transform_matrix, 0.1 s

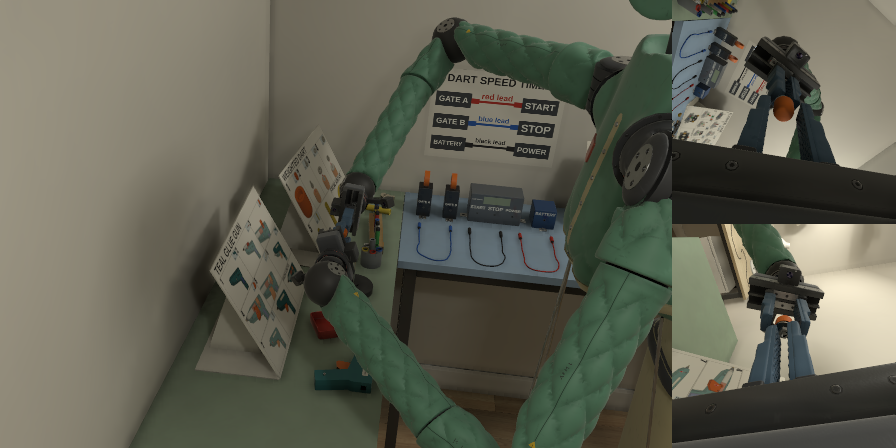R 632 -90 1119, -1 100 0, -8 0 100, 9. L 630 -59 1121, 1 -100 0, 34 0 94, 28. Base. Camera 445 1356 1888, 13 -88 -46, -98 -17 5
right matrix: -0.997 -0.082 -0.007 0.632 -0.007 -0.001 1.000 -0.090 -0.082 0.997 0.001 1.119; gripper: 0.009
left matrix: 0.940 0.340 0.005 0.630 0.004 0.004 -1.000 -0.059 -0.340 0.940 0.002 1.121; gripper: 0.028
base: 0.000 0.000 0.000

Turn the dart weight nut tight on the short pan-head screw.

right matrix: -0.993 -0.117 -0.007 0.633 -0.007 0.002 1.000 -0.089 -0.117 0.993 -0.003 1.120; gripper: 0.000
left matrix: 0.927 0.375 0.005 0.631 0.006 -0.001 -1.000 -0.058 -0.375 0.927 -0.004 1.120; gripper: 0.034
